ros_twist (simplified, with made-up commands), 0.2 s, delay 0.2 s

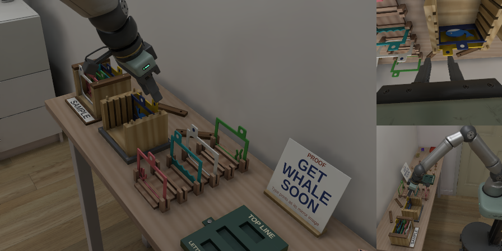R 650 173 157, 40 -2 -92, 0 100 -2, 33. Camera 253 -511 612, 49 66 -57, 82 -58 2

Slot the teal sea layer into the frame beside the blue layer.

twist: {linear: {x: -0.004, y: -0.182, z: -0.009}, angular: {x: 0.04, y: 0.02, z: 0.00}}
gripper: {position: 0.033}
